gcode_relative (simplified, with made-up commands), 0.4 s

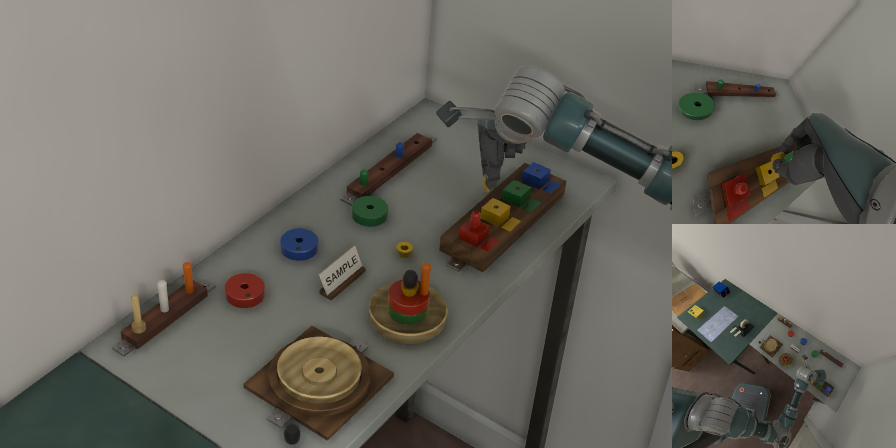R 320 -571 99, -1 -1 -100, 26 -96 1, 2, tips 15 34 125, 16 59 126, 6 43 69, -10 41 61, -22 40 55. Base. Camera 310 770 1077, 14 -76 -63, -98 -19 2

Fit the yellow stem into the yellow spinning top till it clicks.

G91 G1 X-7.8 Y4.5 Z-4.4 A0.0 B0.0 C0.0 S0.3
